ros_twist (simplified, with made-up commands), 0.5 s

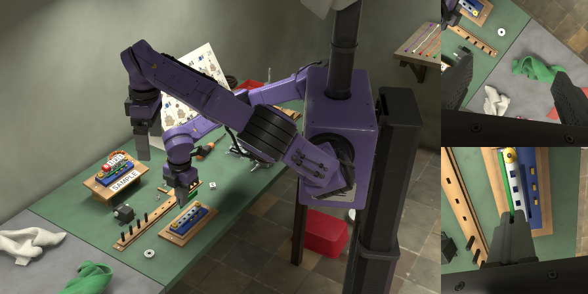R 468 52 919, 0 -1 -100, -90 44 0, 3. L 489 236 1239, 0 0 -100, 0 100 0, 94. Base. Camera 159 1236 1916, 13 -82 -55, -99 -15 -1

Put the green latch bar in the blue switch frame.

right_twist: {linear: {x: -0.009, y: 0.029, z: -0.064}, angular: {x: 0.00, y: 0.00, z: 0.00}}
right_gripper: {position: 0.000}
left_twist: {linear: {x: 0.000, y: 0.000, z: 0.000}, angular: {x: 0.00, y: 0.00, z: 0.00}}
left_gripper: {position: 0.094}
cmd_vel: {linear: {x: 0.000, y: 0.000}, angular: {z: 0.000}}
